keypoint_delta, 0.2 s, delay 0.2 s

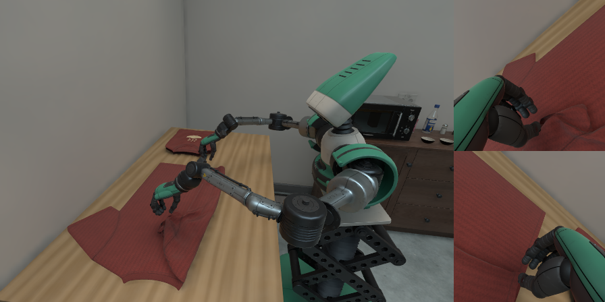R -73 552 1104, 0 100 1, -99 0 13, 13, tips 15 33 125, 21 61 125, 4 61 125, -12 62 122, -27 63 109. L -184 549 686, -9 100 3, 97 9 -21, 13, tips 15 -33 124, 21 -60 126, 4 -61 125, -13 -61 122, -27 -63 110. Base. Camera 1434, 2 42 91, 100 -4 0

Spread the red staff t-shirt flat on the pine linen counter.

R497507506507500499492500501t500495500i500505500m500505500r500505500l500505500 L492505493514501495499502503t500505500i500495500m500495500r500495500l500494500
